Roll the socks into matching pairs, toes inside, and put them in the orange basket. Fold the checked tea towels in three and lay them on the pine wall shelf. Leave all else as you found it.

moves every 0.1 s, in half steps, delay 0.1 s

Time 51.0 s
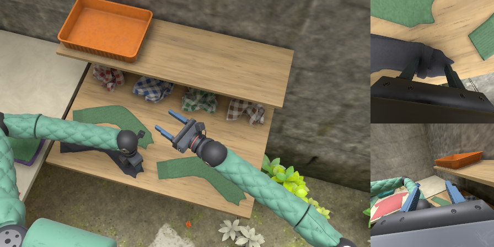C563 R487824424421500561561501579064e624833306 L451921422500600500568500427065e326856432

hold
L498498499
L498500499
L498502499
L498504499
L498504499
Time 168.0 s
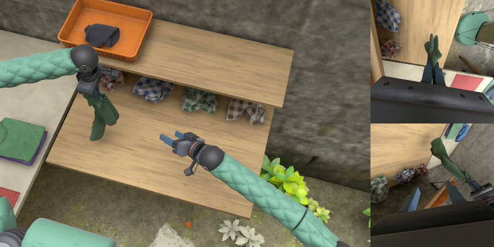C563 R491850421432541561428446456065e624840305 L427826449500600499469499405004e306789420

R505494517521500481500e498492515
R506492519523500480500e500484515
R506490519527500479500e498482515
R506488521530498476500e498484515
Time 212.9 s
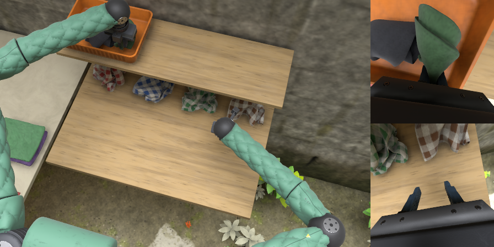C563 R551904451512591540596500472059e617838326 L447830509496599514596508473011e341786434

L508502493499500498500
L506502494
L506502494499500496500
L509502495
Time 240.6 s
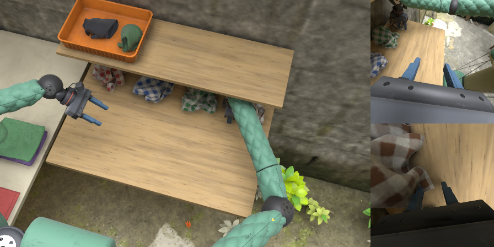C563 R558920477500600500472500404045e589876354 L431849439579557477472500404059e273820398

R500506500
hold
hold
hold
hold
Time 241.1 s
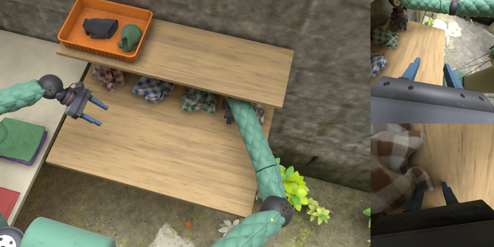C563 R558922477500600500472500404045e589877354 L431849439579557477472500404059e273820398

R501496498
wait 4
R501500498
R501502498
R501504498
R499502498
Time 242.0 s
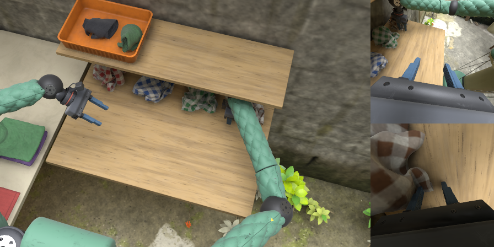C563 R558923477500600500472500404045e589877354 L431849439579557477472500404059e273820398

R499502498
R501502498500500500492
R502500501
R503498503500500500485
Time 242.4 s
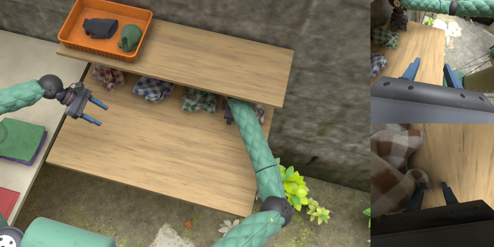C563 R558924477500600500472500404038e589878354 L431849439579557477472500404059e273820398

R503498503
R503498503500500500492
R503498503
R503500503500500500490
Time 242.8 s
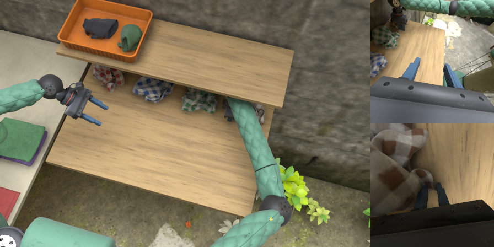C563 R558924479501600500472500404022e588878355 L431849439579557477472500404059e273820398

R503500503
R503502503500500500496
R503502503
R503502503501500502495
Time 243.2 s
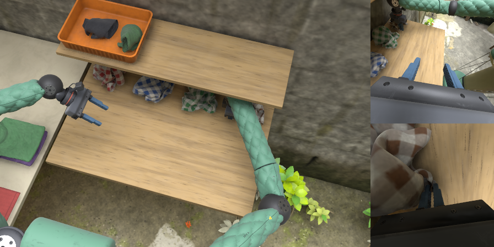C563 R559924480501600500472500404008e587877356 L431849439579557477472500404059e273820398

R503502503
R503502503500500500500
hold
hold
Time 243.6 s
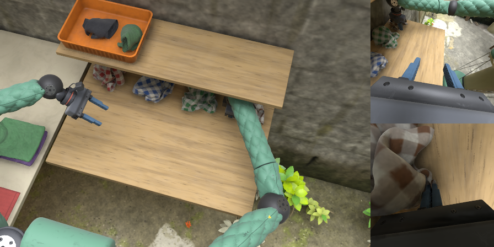C563 R559924481500600500472500404003e587877357 L431849439579557477472500404059e274820398

hold
R494488481
R486474467
R478472456
R473476454
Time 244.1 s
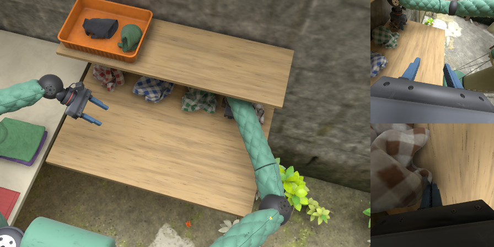C563 R558922478501600500472500404003e588877355 L431849440579557477472500404059e274820398

R470484451
R467486447
R462490443e510510478
R462492443e510510478
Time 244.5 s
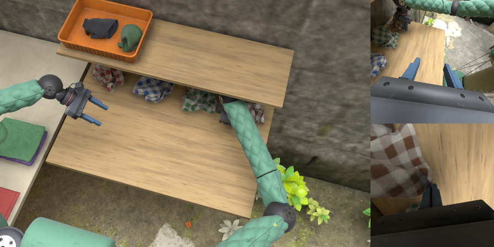C563 R551918468501600500472500404003e592879349 L431849439579557477472500404059e273820398

R476496461e503508489
R488498483
hold
R502498499
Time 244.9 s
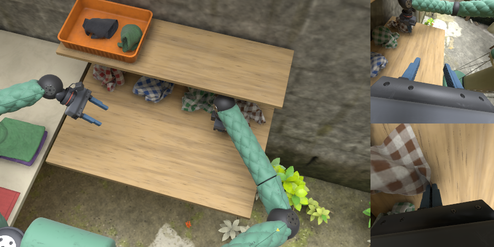C563 R546917460501600500472500404003e594880345 L431849439579557477472500404059e273820398

hold
hold
R487494479500492500500
R470492457500484500500
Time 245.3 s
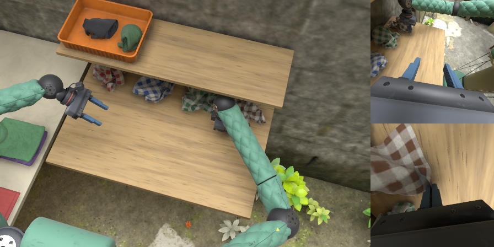C563 R546918461500600500472500404003e594880345 L431849439579557477472500404059e274820398

R453488435501476502500
R441484422501468502500
R441482422500464500500e513500479
R445480431498462501500e511494488
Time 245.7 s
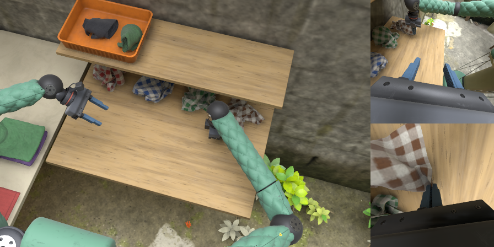C563 R537915449500600501488501401003e597882339 L431849439579557477472500404059e273820398

R455476449498462501500
R463474461499462502500 L502498499
R469470468499462502500
R472468471500460500500e502482512
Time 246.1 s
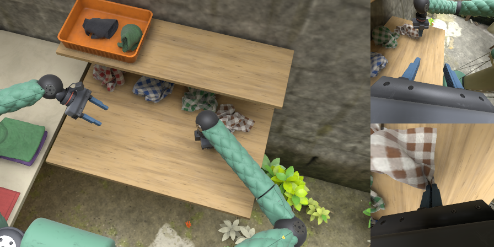C563 R527911438500600501516501401003e600880337 L431849440579557477472500404059e274820398

R473464473500460500500e511456515
R476460476500460500500e513448517
R477456478498462501500e507464517
R479456479498462501500e501478516
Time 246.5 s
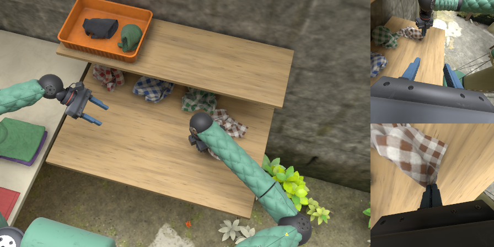C563 R522905433500600501540501408003e603872338 L431849440579557477472500404059e274820398

R480452481500460500500e501470518
R482450482500460500500e508444520
R483450484500460500500e508448519
R483448486501460502500e500464519
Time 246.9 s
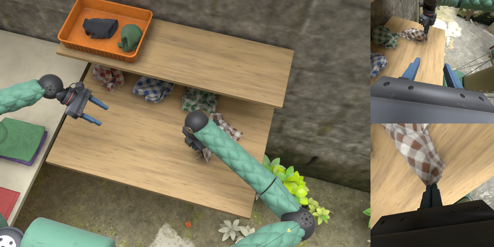C563 R517895429500600500567500425003e604864341 L431849440579557477472500404059e274820398

R484450488499460502500e498468520
R487450491498462501500e503444522
R487450491500460500500e499446523
R486448494500460500500
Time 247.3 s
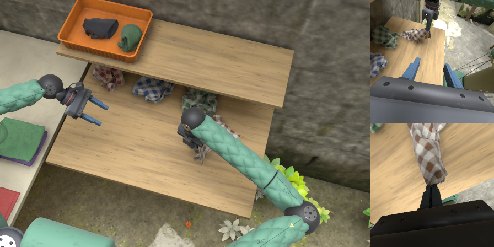C563 R514886427499600500583500445003e606853344 L431849440579557477472500404059e274820398

R486448494500462500500e494468521
R488448495500462500500e498446520
R490448495500462500500e497448518
R490446495500460500500e493462519
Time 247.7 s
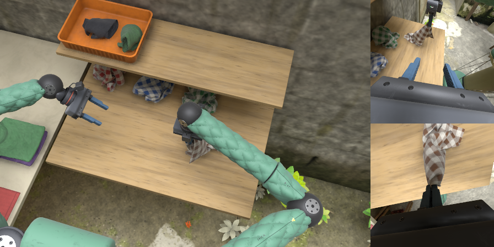C563 R510875426500600500597500474003e606843347 L431849440579557477472500404059e274820398

R488446495501460502500e493466517
R488444495498460501500e496444516
R488442495500460500500e493444517
R488442495500462500500
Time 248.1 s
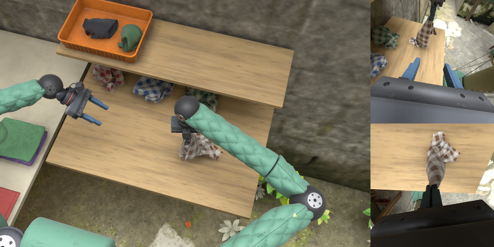C563 R508865425499600500600501499003e605833349 L431849440579557477472500404059e274820398

R490442495500462500500e489464518
R490442495500460500500e491446513 Le509510510
R491438497500460500500e490446514
R491436497500462500500e490458514
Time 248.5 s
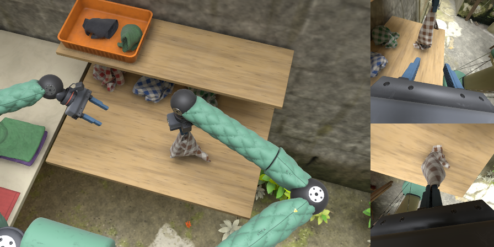C563 R505852425500600500595500531003e604822351 L431849440579557477472500404059e274820398

R490438495500460500500e490448509
R491438497500462500500e490442507
R491436497500462500500e485456513
R493434496500460500500e486458510
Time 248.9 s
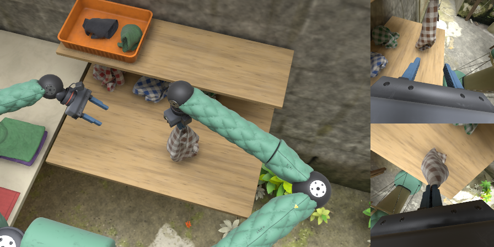C563 R503839425500600500582500557003e603810352 L431849440579557477472500404059e274820398

R493434498500460500500e485446507
R493432498501462502500e483448507
R493432496500460500500e484442503
R495432497500460500500e484446503
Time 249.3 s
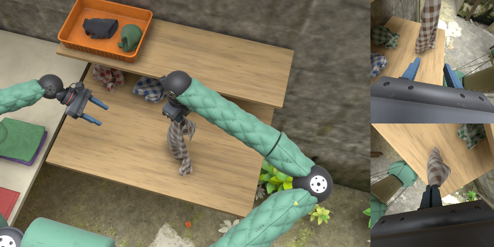C563 R501826425500600499563500578003e600799353 L431849440579557477472500404059e274820398

R495430497500462500500e482450503
R496432499500462500500e481444500
R495444497500470500500e484456501
R497456497501478502500e487478506
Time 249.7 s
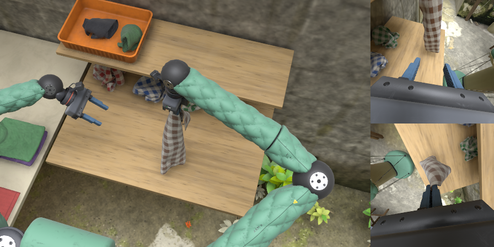C563 R499812425500600499538501592003e597787351 L431849440579557477472500404059e274820398

R499478498500488500500
hold
hold
hold
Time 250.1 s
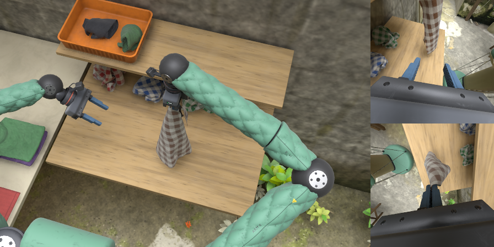C563 R499807425500600499529501596003e596783351 L431849440579557477472500404059e274820398

R503496495
hold
R503496495
R503498495
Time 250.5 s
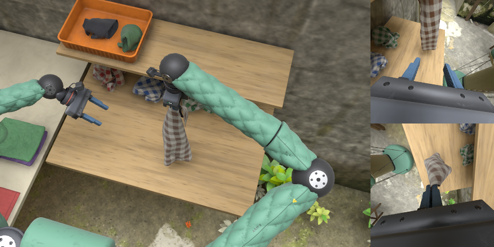C563 R499807425500600499529501596003e596783351 L431849440579557477472500404059e274820398

R503498495
hold
hold
hold
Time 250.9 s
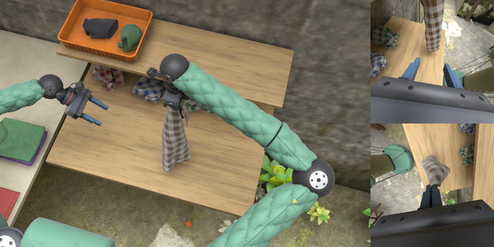C563 R499807425500600499529501596003e596783351 L431849440579557477472500404059e274820398

hold
hold
hold
hold
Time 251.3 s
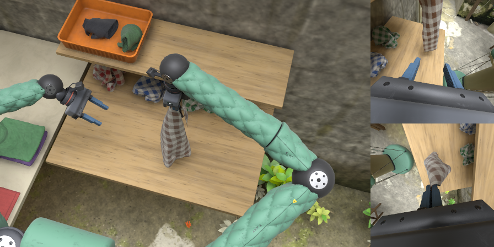C563 R499807425500600499529501596003e596783351 L431849440579557477472500404059e274820398

hold
hold
hold
hold
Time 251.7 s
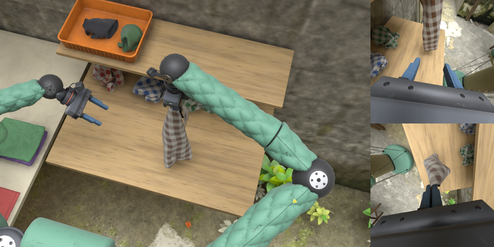C563 R499807425500600499529501596003e596783351 L431849440579557477472500404059e274820398

hold
hold
hold
hold
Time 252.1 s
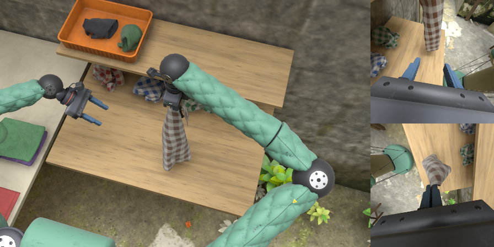C563 R499807425500600499529501596003e596783351 L431849440579557477472500404059e274820398

hold
hold
hold
hold
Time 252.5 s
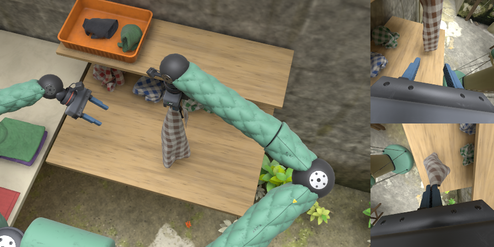C563 R499807425500600499529501596003e596783351 L431849440579557477472500404059e274820398

hold
hold
hold
hold
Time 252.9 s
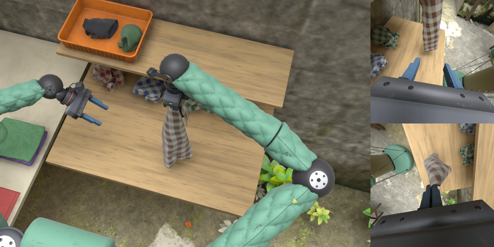C563 R499807425500600499529501596003e596783351 L431849440579557477472500404059e274820398

hold
hold
hold
hold
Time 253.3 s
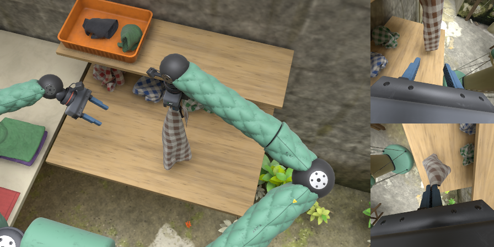C563 R499807425500600499529501596003e596783351 L431849440579557477472500404059e274820398

hold
hold
hold
hold
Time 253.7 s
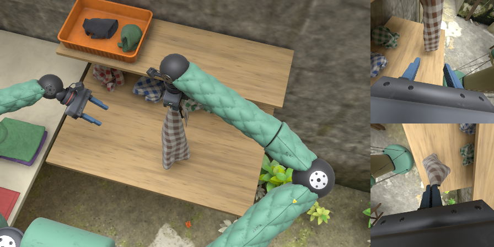C563 R499807425500600499529501596003e596783351 L431849440579557477472500404059e274820398

hold
hold
hold
hold
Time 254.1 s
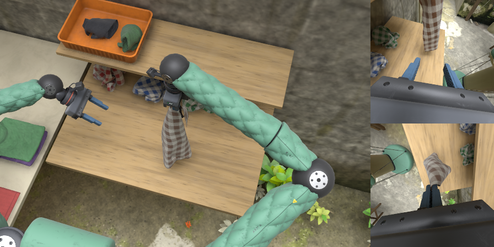C563 R499807425500600499529501596003e596783351 L431849440579557477472500404059e274820398

hold
hold
hold
hold
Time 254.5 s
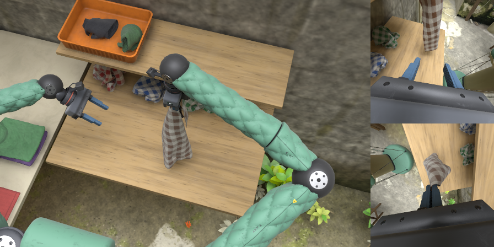C563 R499807425500600499529501596003e596783351 L431849440579557477472500404059e274820398

hold
hold
hold
hold
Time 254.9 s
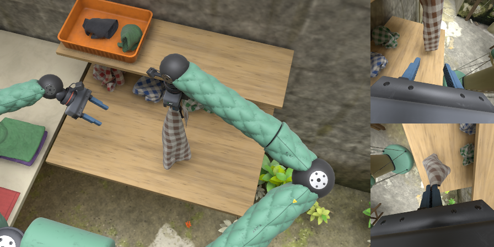C563 R499807425500600499529501596003e596783351 L431849440579557477472500404059e274820398

hold
hold
R501496496501506502500 L507492496
R501496496501516502500 L513488494
R503496497502526499500 L519484492
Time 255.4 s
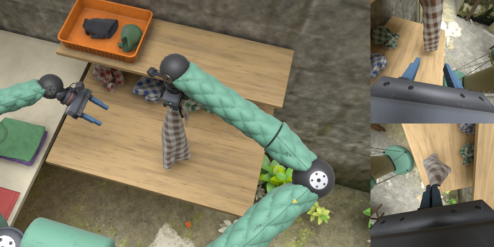C563 R499807425500600499532501595003e596783351 L432848439579557477472500404059e274820398

R503498497502534499500 L522482491500500500497
R501498498500538500500 L526480490
R499498496500538500500e494490502 L526478490
R499496498500538500500 L524478490
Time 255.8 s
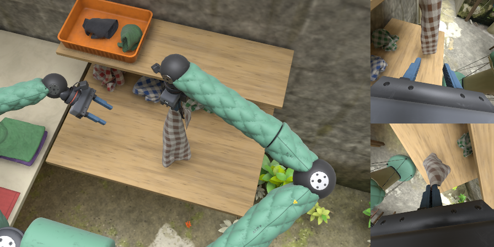C563 R499807425500600500551500586003e596781350 L436845438579557477472500404056e277818401

R501496496500538500500 L526478490500500500497
R503498497500540500500 L526478490e522488523
R503496497502538499500 L527480492e523484522
R501496498502540501500 L526478490e523488522
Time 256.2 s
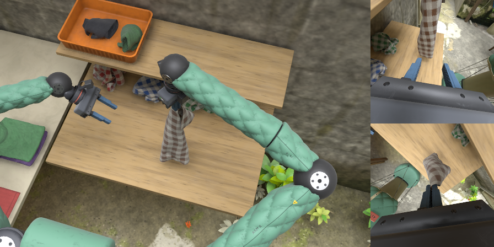C563 R499807425500600499573500568003e596778349 L441842437579557477472500404053e280816405

R501498496501538502500 L526480490500500500497
R501496496500538500500 L526478490
R501498496500538500500 L524482490
R499496498500538500500e492488502 L524478490
